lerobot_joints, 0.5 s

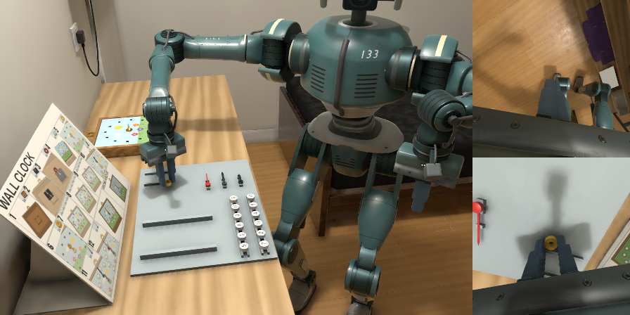R joints 100 65 -112 99 -88 77 -34, 451 -361 37, 0 0 -100, 92 -38 0, 19. L joints 96 59 -86 111 97 -97 -132, 421 260 148, -1 0 -100, -8 -100 0, 0. Torso joints 320. Base. Camera 1197 288 690, -74 -43 -52, -48 87 -3
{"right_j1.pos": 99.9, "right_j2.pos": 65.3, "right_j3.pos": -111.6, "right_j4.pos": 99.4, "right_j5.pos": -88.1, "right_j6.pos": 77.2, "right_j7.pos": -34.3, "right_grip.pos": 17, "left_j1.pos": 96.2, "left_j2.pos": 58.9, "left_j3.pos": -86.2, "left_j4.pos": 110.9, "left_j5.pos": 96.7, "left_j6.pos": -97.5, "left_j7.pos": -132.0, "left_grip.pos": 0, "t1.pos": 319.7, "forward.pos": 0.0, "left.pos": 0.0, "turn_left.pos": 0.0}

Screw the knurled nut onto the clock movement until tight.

{"right_j1.pos": 107.3, "right_j2.pos": 80.5, "right_j3.pos": -106.7, "right_j4.pos": 103.3, "right_j5.pos": -87.7, "right_j6.pos": 90.3, "right_j7.pos": -70.1, "right_grip.pos": 0, "left_j1.pos": 96.2, "left_j2.pos": 58.9, "left_j3.pos": -86.2, "left_j4.pos": 110.9, "left_j5.pos": 96.7, "left_j6.pos": -97.5, "left_j7.pos": -132.1, "left_grip.pos": 0, "t1.pos": 319.6, "forward.pos": 0.0, "left.pos": 0.0, "turn_left.pos": 0.0}
